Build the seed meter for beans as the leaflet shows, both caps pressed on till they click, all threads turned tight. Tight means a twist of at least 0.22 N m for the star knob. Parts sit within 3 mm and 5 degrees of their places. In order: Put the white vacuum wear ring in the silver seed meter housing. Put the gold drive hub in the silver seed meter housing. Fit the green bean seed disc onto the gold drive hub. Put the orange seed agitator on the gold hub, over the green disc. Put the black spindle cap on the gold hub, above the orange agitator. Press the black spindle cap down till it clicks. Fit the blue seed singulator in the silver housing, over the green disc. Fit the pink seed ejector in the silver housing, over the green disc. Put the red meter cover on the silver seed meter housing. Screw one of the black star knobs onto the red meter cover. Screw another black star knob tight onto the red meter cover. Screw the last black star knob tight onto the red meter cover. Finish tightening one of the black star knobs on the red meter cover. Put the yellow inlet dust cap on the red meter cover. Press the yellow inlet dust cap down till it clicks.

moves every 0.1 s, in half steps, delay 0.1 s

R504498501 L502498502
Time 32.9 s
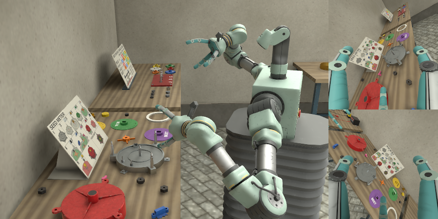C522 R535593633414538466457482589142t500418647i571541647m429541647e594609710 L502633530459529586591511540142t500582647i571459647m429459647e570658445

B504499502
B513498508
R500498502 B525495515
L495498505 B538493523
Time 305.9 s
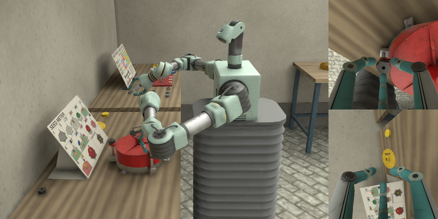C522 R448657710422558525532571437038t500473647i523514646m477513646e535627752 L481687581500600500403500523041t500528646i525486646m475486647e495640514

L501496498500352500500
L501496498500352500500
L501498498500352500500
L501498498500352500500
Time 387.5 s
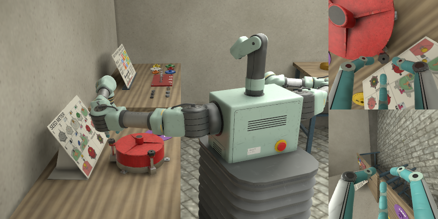C522 R620657677496558582452571448038t500473647i523514646m477513646e690627610 L430677614500600500477500403048t500532647i528484646m473484647e439629544

hold
hold
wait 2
L502518499
L503538497
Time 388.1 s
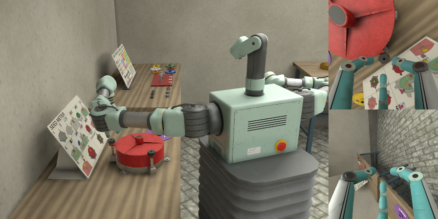C522 R620657677496558582452571448038t500473647i523514646m477513646e690627610 L430678614500600500477500403048t500532647i528484646m473484647e439629544

L503550497
L502548499500500500500
L502536499
L500526497
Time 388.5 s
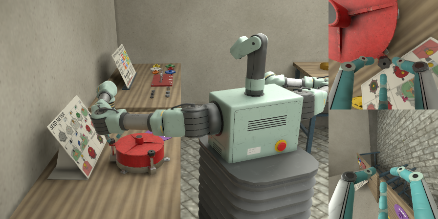C522 R620657677496558582452571448038t500473647i523514646m477513646e690627610 L430685614500600500477500403048t500532647i528484646m473484647e439633544

hold
hold
hold
L503500497t500496500i497502500m504502500
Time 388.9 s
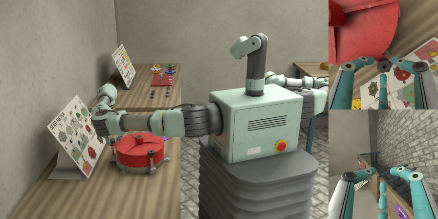C522 R620657677496558582452571448038t500473647i523514646m477513646e690627610 L430687614500600500477500403048t500532647i528484646m473484647e439634544

Lt500488500i490506500m511506500
Lt500488500
Lt500488500i490506500m511506500
Lt500502499m502502499
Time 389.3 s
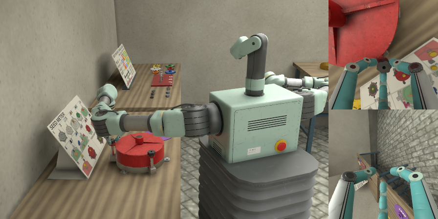C522 R620657677496557582452571448038t500473647i523514646m477513646e690627610 L430687613500600500477500403029t500523648i519489647m481489648e439634544

Lt500487494i487508493m515510491
Lt500475486i474516481m529518479
Lt500466479i466520470m538521468
Li466519472m537520470
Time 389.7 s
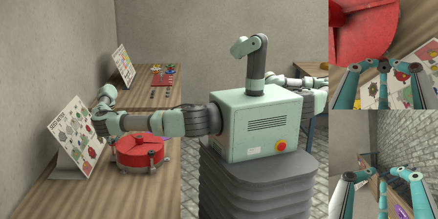C522 R620657677496558582452571448038t500473647i523514646m477513646e690627610 L430688614500600500477500403025t500523646i516491646m483490646e440634544

L502494499t500467481i467519473
Lt500468481m536521470
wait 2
L503494500500540500500
L503494500500582500500
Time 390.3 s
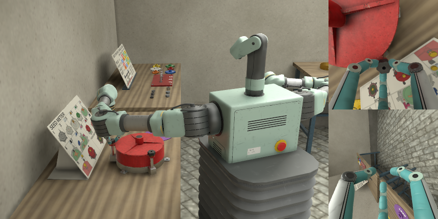C522 R620657677496558582452571448038t500473647i523514646m477513646e690627610 L430688613500600500475500403025t500522646i516490646m483490646e440635544

L503494500500618500500
L501494502502636499500
L500494500502642499500m535522470
L500494500502644499500
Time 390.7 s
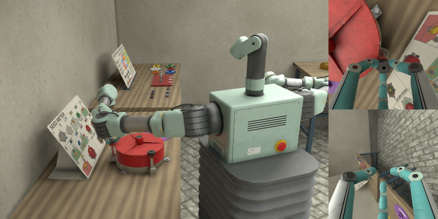C522 R620657677496557582452571448038t500473647i523514646m477513646e690627610 L430688613501600500423500436025t500522646i517491646m484490646e440637544

L501494502501644502500
L501494502501644502500e512528514
L501494502501644502500
L500494503502638499500t500469482i466520472m534523471
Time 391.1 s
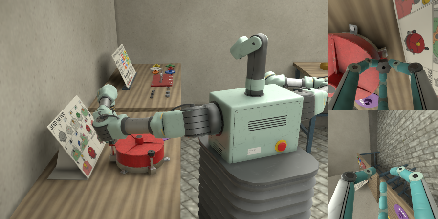C522 R620657677496558582452571448038t500473647i523514646m477513646e690627610 L430688613500600499400500504025t500522646i517489646m483490646e441641545

L500494503502604499500
L501494504502564499500
Li469524472m537521470
hold
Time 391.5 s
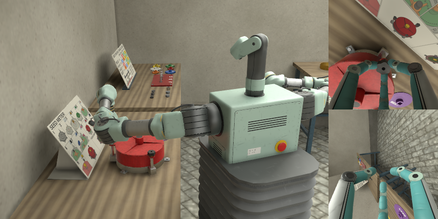C522 R620657677496557582452571448038t500473647i523514646m477513646e690628610 L430688613501600499411501546025t500521646i513486645m480492646e442643545

Li472527473m539519470
hold
L504494505501512502500
L504494505501550502500
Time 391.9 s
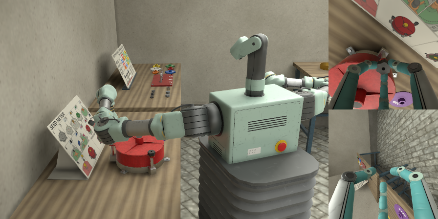C522 R620657677496557582452571448038t500473647i523514646m477513646e690628610 L430688613501600500412501547025t500521646i514486645m480491646e442643545

L504492505501586502500i472528473m540519470
L505494506500586500500
L505494506500562500500
Li473529472m541517469
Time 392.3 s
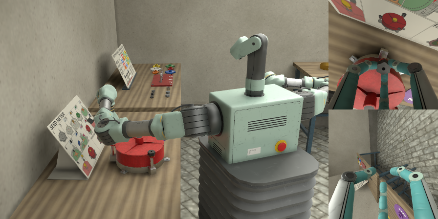C522 R620657677496558582452571448038t500473647i523514646m477513646e690628610 L430688613500600499433501575026t500521646i512485645m479492646e442644546

Lt499471483i475531473m542516469
hold
Lt499471483i476532473m544515469
Lt499477488i478525479m534515478
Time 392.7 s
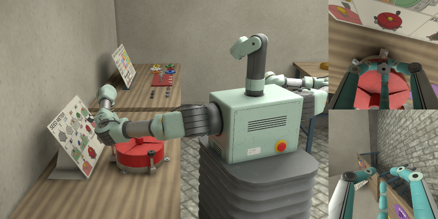C522 R620657677496557582452571448038t500473647i523514646m477513646e690628610 L429688613500600499437501577026t500521646i512485645m478492646e442644546

Lt500492497i492508495m513504495
Lt500501500i501500500m499500500
Lt500502500i502499500m499499500
L507494505t500503500i503500500m498499500
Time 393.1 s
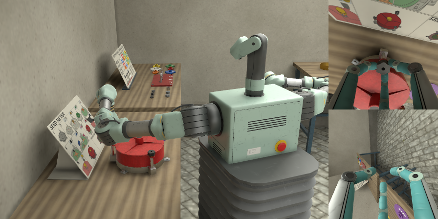C522 R620657677496558582452571448038t500473647i523514646m477513646e690628610 L430688613500600499438501578031t500523646i515482646m477492647e443644546

Lt500504500i502501499m496498500
Lt500508500i508500499m494495500
Li510500500m496494500
Li510500500m498495500
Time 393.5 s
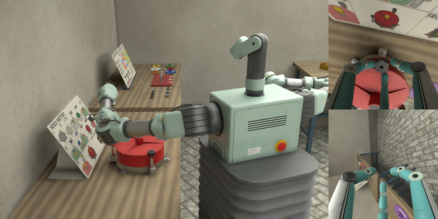C522 R620657677496558582452571448038t500473647i523514646m477513646e690627610 L430687614500600500439500579044t500530646i523481646m472487647e443644546

Lt500502501i506502501
L500494497i502503501
L503482497
L502464496i499501500
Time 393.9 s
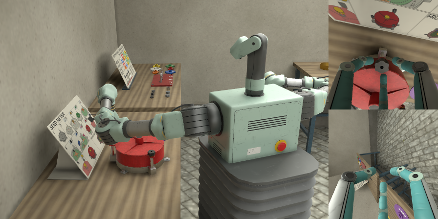C522 R620657677496558582452571448038t500473647i523514646m477513646e690627610 L430687614500600499439501579049t500532647i528484647m472485647e443644546

L502438499
L502422496503500500500
L514430488508504504500
L529446476516508510500
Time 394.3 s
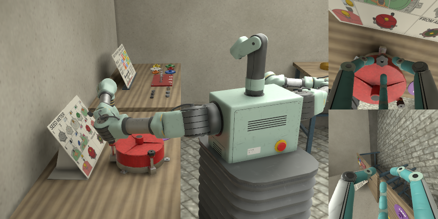C522 R620657677496558582452571448038t500473647i523514646m477513646e690627610 L430678614500600501439499579048t500532647i528484647m472485647e441638546

L547460466525512518500
L560466460533514524500
L564466462539516528500e481522422
L564464470540518529500e487524428
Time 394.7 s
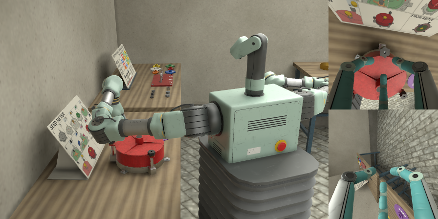C522 R620657677496558582452571448038t500473647i523514646m477513646e690627610 L437672609489598516445481581048t500532647i528484647m472485647e437639534

L560464481538518530500e492526444
L553464492540518532500
L548466504538518533500
L541466515538516533500
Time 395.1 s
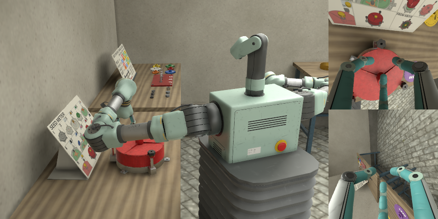C522 R620657677496558582452571448038t500473647i523514646m477513646e690627610 L445667608476590537458456580048t500532647i528484647m472485647e436642526

L536466527537516535500
L529466538538516536500
L524468550536514537500
L518468558536514537500
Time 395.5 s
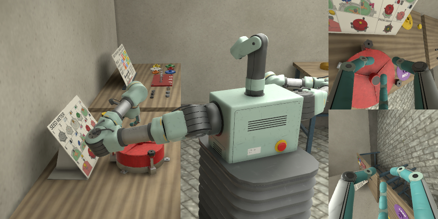C522 R620657677496558582452571448038t500473647i523514646m477513646e690627610 L449662614465575555474435572048t500532647i528484647m472485647e438647527

L512470561531512534500
L506474557527510529500
L505482540518506521500
hold
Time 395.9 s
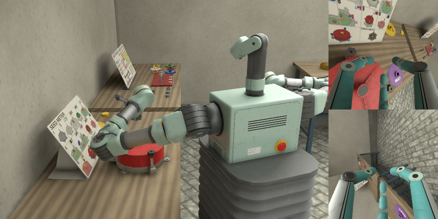C522 R620657677496558582452571448038t500473647i523514646m477513646e690627610 L451658623457560567490423562048t500532647i528484647m472485647e441654531

hold
L500496500
hold
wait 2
B500498503
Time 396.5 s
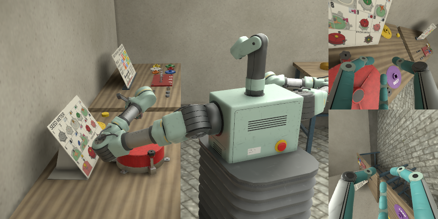C522 R620657677496558582452571448038t500473647i523514646m477513646e690627610 L451658624456558569492421561048t500532647i528484647m472485647e441655532

B501494507
B502490514
B503485519
B504481525
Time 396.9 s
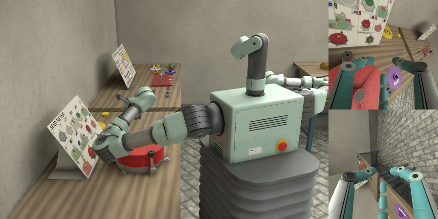C522 R618657679494557582454571447038t500473647i523514646m477513646e690627615 L450658622454558568490421561048t500532647i528484647m472485647e444655529

B504476531
B505473537
B506469542
B508465547
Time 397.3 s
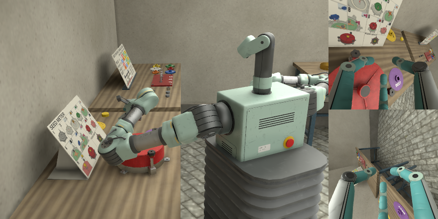C522 R612657687487558581459571443038t500473647i523514646m477513646e689627631 L450658615448558563485421560048t500532647i528484647m472485647e453655521

B509461552
B509458557
B510454561
B511451566
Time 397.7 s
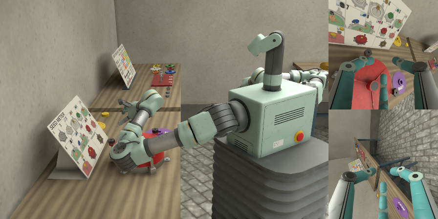C522 R601657699475558578468571437038t500473647i523514646m477513646e685627656 L451658604440558555476421557048t500532647i528484647m472485647e468655511

B512448570
B513446574
B514443577
B515440581
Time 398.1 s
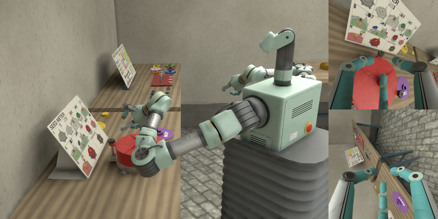C522 R583657711460557572480571432038t500473647i523514646m477513646e673627686 L455657588430558542466421551048t500532647i528484647m472485647e490655501

B515438584
B516436586
B516435588
B517433590
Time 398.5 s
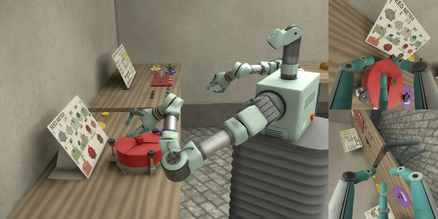C522 R559657721445558560497571430038t500473647i523514646m477513646e653627718 L463657572422558525455421542048t500532647i528484647m472485647e518655495

B517433592
B517432593
B517431593
B518430594
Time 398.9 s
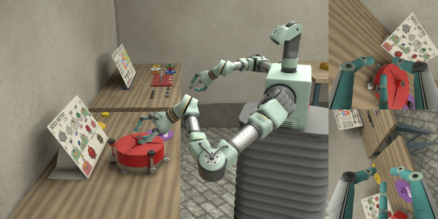C522 R531657726431558544515571431038t500473647i523514646m477513646e622628746 L476658557418558504446421529048t500532647i528484647m472485647e550655496

B518430594
B518431594
B517432593
B517432592
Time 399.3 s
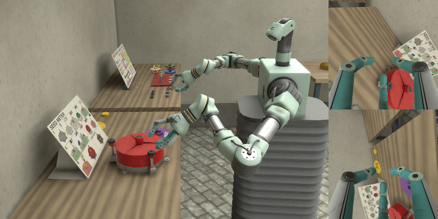C522 R502657723422558525532571437038t500473647i523514646m477513646e585628766 L493657545420558483440421514048t500532647i528484647m472485647e579655506

B517433591
B517434589
B516436586
B515438584
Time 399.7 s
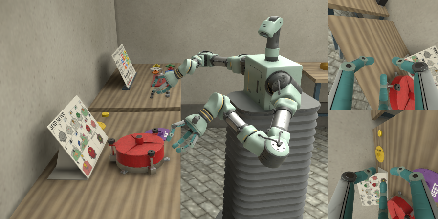C522 R476657713418558505547571447038t500473647i523514646m477513646e546627775 L511657538427558463439421498048t500532647i528484647m472485647e605655522

B515440581
B514443578
B513445574
B512448571
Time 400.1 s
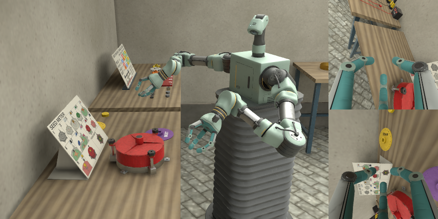C522 R456657699419558487557571459038t500473647i523514646m477513646e510627775 L528657537437558448440421485048t500532647i528484647m472485647e623655540

B512450567
B511454563
B509457558
B508460553
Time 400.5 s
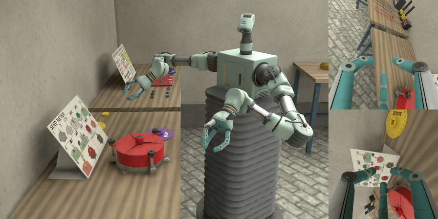C522 R442657684423558472564571470038t500473647i523514646m477513646e482627769 L543657538448558437444421474048t500532647i528484647m472485647e635655558

B507464548
B507468543
B506472538
B505476532
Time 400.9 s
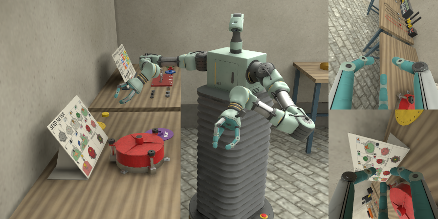C522 R433657672427558462567571479038t500473647i523514646m477513646e463627763 L553657540456558431448421467048t500532647i528484647m472485647e641655572

B504480526
B503485520
B502489515
B501494509
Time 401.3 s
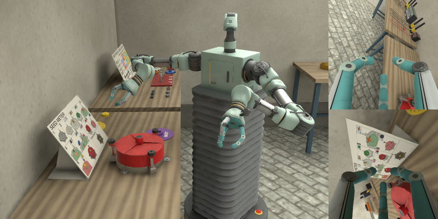C522 R429658665430558457569571483038t500473647i523514646m477513646e454627758 L558657542461558428450421463048t500532647i528484647m472485647e644655579

hold
hold
hold
hold
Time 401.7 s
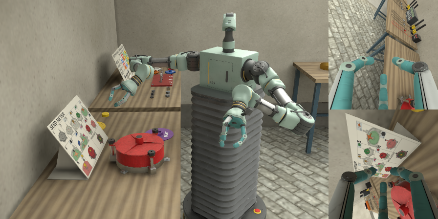C522 R429657664431558457569571484038t500473647i523514646m477513646e454627758 L559658542462558428451421463048t500532647i528484647m472485647e644655580

hold
hold
E491499
E468496
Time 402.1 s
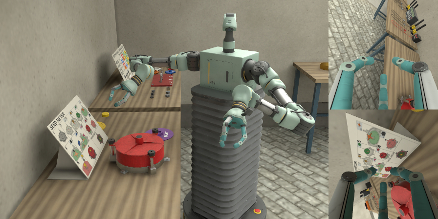C522 R429657664431558457569571484038t500473647i523514646m477513646e454627758 L559658542462558428451421463048t500532647i528484647m472485647e644655579

E436492
E401487
E371484
E350481
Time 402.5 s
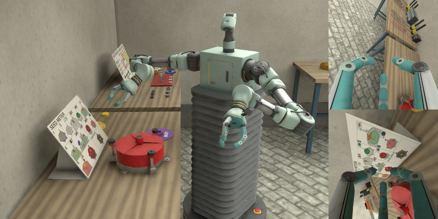C522 R429657664431558457569571484038t500473647i523514646m477513646e454627758 L559658542462558428451421463048t500532647i528484647m472485647e644655579

E340480
E342480
E355482
E379485
